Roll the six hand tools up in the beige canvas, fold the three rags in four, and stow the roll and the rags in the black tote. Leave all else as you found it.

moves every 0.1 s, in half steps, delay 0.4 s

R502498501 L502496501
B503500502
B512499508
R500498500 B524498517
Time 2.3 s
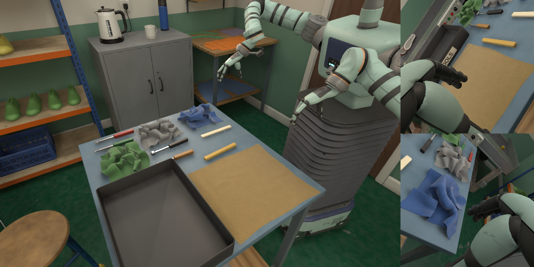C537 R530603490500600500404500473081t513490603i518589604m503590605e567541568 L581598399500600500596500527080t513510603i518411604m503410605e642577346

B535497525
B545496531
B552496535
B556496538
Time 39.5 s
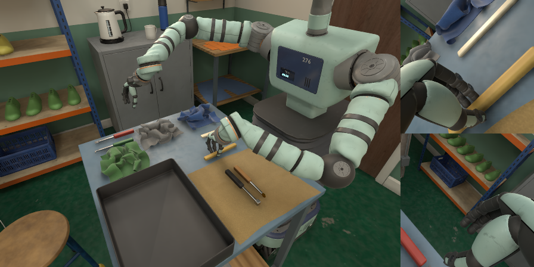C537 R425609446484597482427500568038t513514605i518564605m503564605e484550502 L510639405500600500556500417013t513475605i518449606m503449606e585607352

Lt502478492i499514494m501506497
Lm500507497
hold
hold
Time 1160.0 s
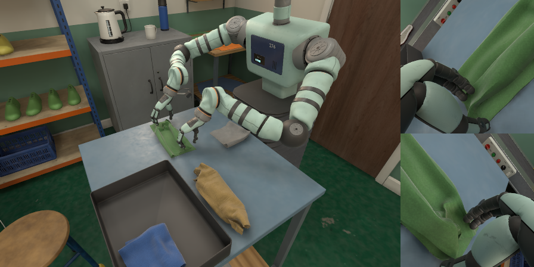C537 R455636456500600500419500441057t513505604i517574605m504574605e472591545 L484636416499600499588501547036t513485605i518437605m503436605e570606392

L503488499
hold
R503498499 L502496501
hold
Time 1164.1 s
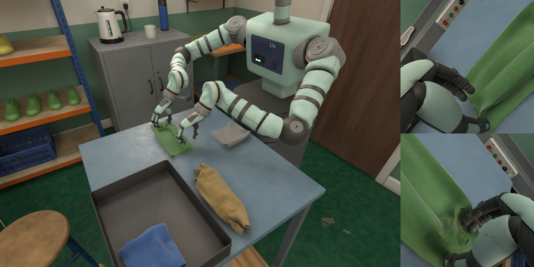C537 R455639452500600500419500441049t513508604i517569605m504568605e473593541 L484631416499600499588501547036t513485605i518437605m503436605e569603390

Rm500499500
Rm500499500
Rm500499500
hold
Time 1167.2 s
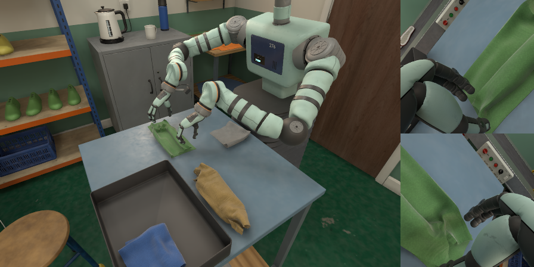C537 R454630452500600500419500441065t513501604i517578605m504578605e470588541 L484631416499600499588501547036t513485605i518437605m503436605e569604391

L493510503
L499512502
L502512501
L502512501
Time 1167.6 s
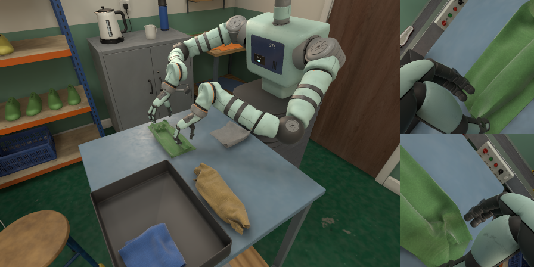C537 R454630452500600500419500441065t513501604i517578605m504578605e470588541 L480633416500600500588500547036t513485605i518437605m503436605e566603392

L502512501
hold
hold
hold
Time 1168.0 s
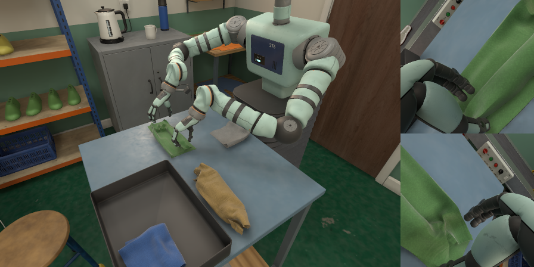C537 R454630452500600500419500441065t513501604i517578605m504578605e470588541 L479636416500600500588500547036t513485605i518437605m503436605e566605393

hold
Lt500497500i500503500m501502500
Lt500495500i500506500m501505500
Lt500495500
Lt500495500i500506500m500505500
Lt500496500i500506500m500505500
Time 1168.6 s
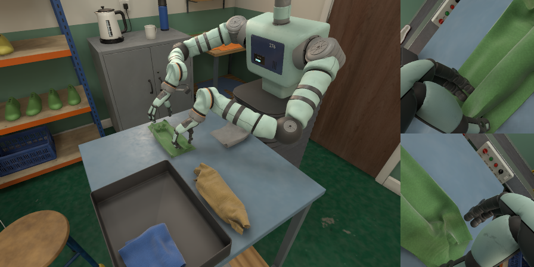C537 R454630452500600500419500441065t513501604i517578605m504578605e470588541 L479638417500600500588500547036t513485605i518437605m503436605e566605394

Lt500495500i500506500m500505500
Lt500495500i500506500m500505500
Lt500495500i500506500m500505500
Lt500495500i500506500m500505500
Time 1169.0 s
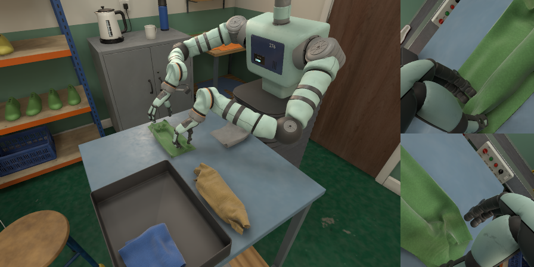C537 R454630452500600500419500441065t513501604i517578605m504578605e470588541 L479638417500600500588500547025t513480605i518443606m504442605e566605394

Lt500495500i500507500m500505500
Lt500495500i500507499m500505500
Lt500495500i499508498m500505500
Lt500494500m500505500
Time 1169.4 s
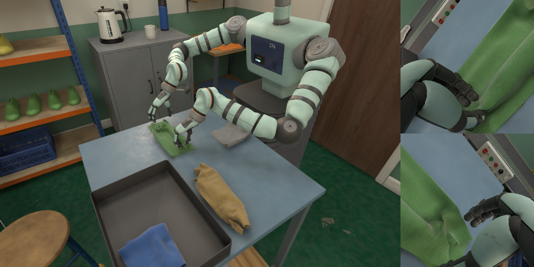C537 R454630452500600500419500441065t513501604i517578605m504578605e470588541 L479638417500600500588500547013t513474605i518450606m504448605e566605394

Lt500493499m500505500
Lt500497499i500506498m500505500
Li500503499m500506500
Lt500490497i499505498m500502498
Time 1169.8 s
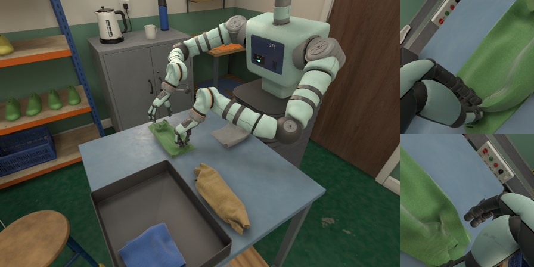C537 R454630452500600500419500441065t513501604i517578605m504578605e470588541 L479638417500600500588500547002t513470605i518456606m504454605e566605394

Lt501483495i498508497m500502497
Lt502477492i498512495m500504496
Li499514494
hold
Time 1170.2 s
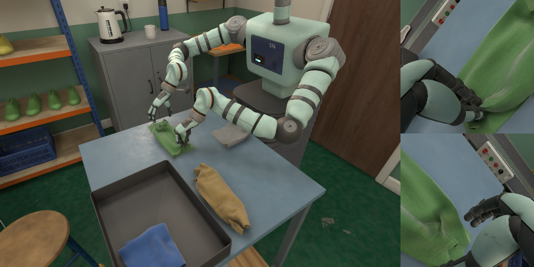C537 R454630452500600500419500441065t513501604i517578605m504578605e470588541 L479638417500600500588500547000t513471606i518457606m504459606e566605394

hold
hold
hold
hold
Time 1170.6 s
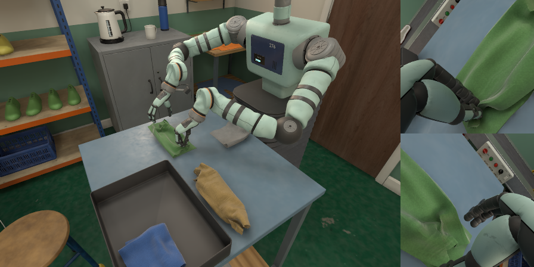C537 R454630452500600500419500441065t513501604i517578605m504578605e470588541 L479638417500600500588500547000t511468605i514456606m503458605e566605394

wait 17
L500490500
L498482499
L497476498
L497472498
L498470496
L499470497
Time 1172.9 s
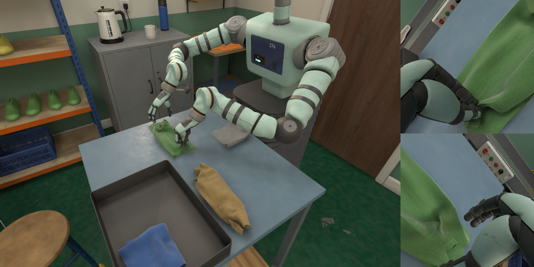C537 R454630452500600500419500441065t513501604i517578605m504578605e470588541 L479636416500600500588500547000t510468605i514455606m503458605e566605394

L498474499
L498480499
L500488500
hold
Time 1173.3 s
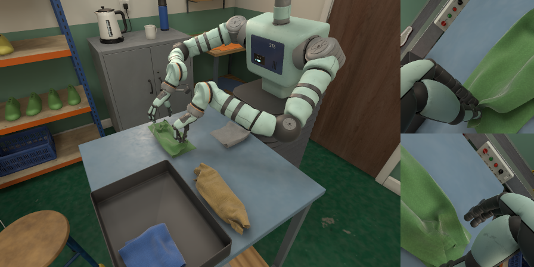C537 R454630452500600500419500441065t513501604i517578605m504578605e470588541 L478630416500600500588500547000t510468605i514455606m503458605e564602393

L502496501
hold
hold
R503494502t500505500i500495500m500495500 L498490496
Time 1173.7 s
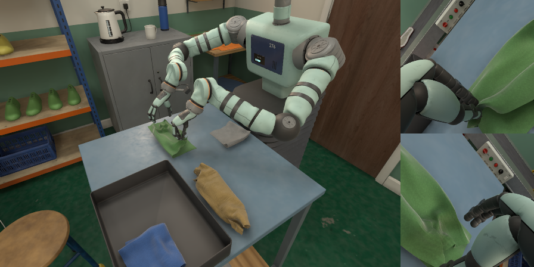C537 R454630452500600500419500441065t513501604i517578605m504578605e470588541 L477628415500600500588500547000t510468605i514455606m503458605e563601393

R504494505t500510500i500490500m500490500 L493482493
R506492506t500512500i500488500m500488500 L489474491499500502500
R506492506t500507500i500493500m500492500 L489470488498500503500
R506492506t500504500m500499500 L488468485498500503500
R506492506t499500500i500498500m500499500 L487468487
R506492506t500503500i500497500m500496500 L487468487498500503500
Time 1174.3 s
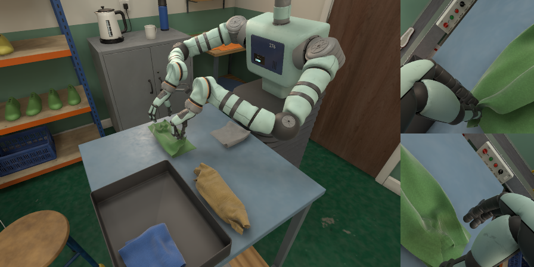C537 R454630452500600500419500441055t513505605i517573605m504573605e470588541 L476626414500600500588500547000t510468605i514455606m503458605e562600393

R507492507t500502500i500498500m500499500 L487470487
R507494507t501508499i500495499m500498499 L485470486500500504500
R506494506t501500500i500499500m499500500 L485470486
R508494505t500504500i500497500m500498500 L487470487498500503500
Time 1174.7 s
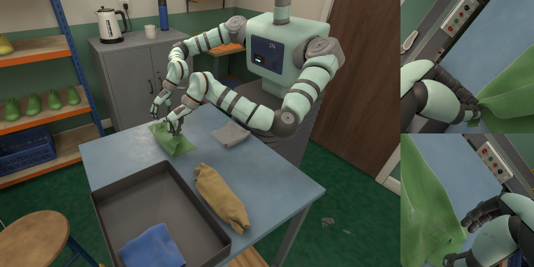C537 R455629453500600500419500441041t513512605i517565605m504567605e470587542 L473620411498600499588502547000t510468605i514455606m503458605e560596392

R508496505t500499500i500501500 L487470487
R507496504 L489476488498500503500
R505496503 L491480492
R503496502
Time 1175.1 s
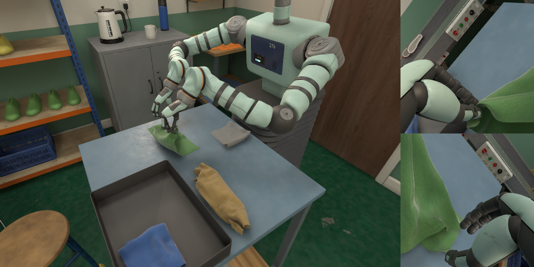C537 R456628454500600500419500441033t513517604i517561605m503564605e470587543 L469614408496600498588505547000t510468605i514455606m503458605e558593392

hold
hold
hold
L503496499
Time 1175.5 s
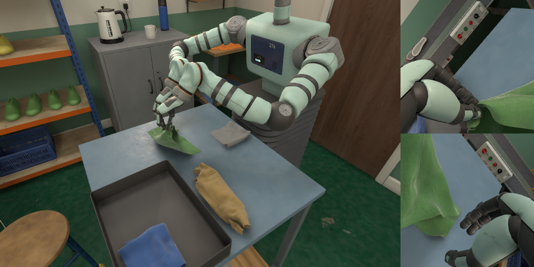C537 R457628455500600500419500441034t513516604i517562605m504562605e470587544 L466609405494600497588507547000t510468605i514455606m503458605e556590392

hold
R506496499t500504500i500497500m500496500
R510496492500498500500i500496500
R514496485500496500500t500504500m500496500
R520498479499494502500t500504500i500496500m500496500
R525498475499494502500i500496500
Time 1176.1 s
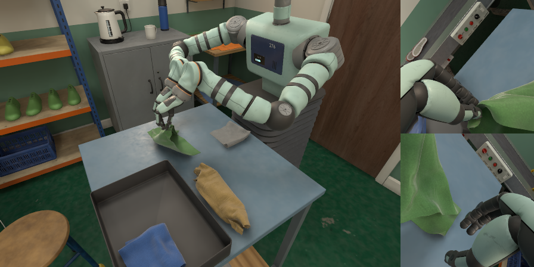C537 R457628455500600500419500441034t513516604i517562605m504562605e470587544 L466609405494600497588507547000t510468605i514455606m503458605e556590392

R526496474499494502500t499500500i501500500m500501500
R523498474499494502500t500505499i500498500m500499500
R522502476t500502500i500499500
R518506478499496502500t500503500i500498500
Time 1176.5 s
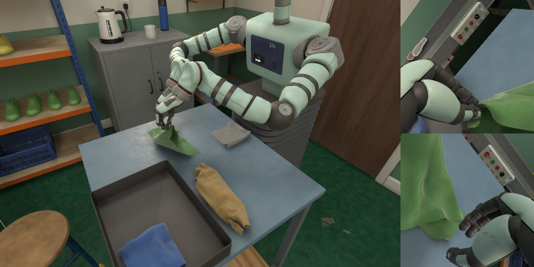C537 R460628452499600500421499439025t513520604i517558605m504557605e470588541 L466609405494600497588507547000t510468605i514455606m503458605e556590392

R517510480499496502500t500499500i500500501
R516512482497496501500t500502500i500499500
R515514483497496501500t500499500i501500500
R511514486i500500499
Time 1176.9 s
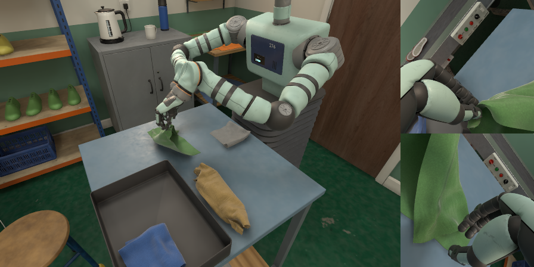C537 R464628446499600499423498436019t513524604i517555605m504556605e471589536 L466609405494600497588507547000t510468605i514455606m503458605e556590392

R509512489499498502500i500501500
R506512494
R504512498
R503514499
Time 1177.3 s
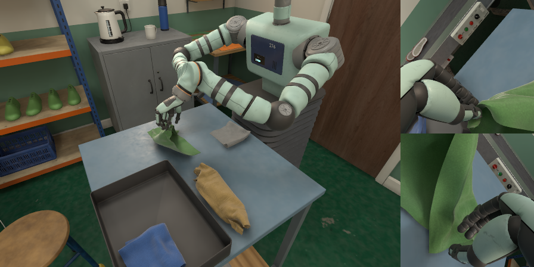C537 R467631442498600498425497434018t513525604i518555605m504555605e473592532 L466609405494600497588507547000t510468605i514455606m503458605e556590392

R503514502
R503514502
R502512501
R502510501t500502500i500498500
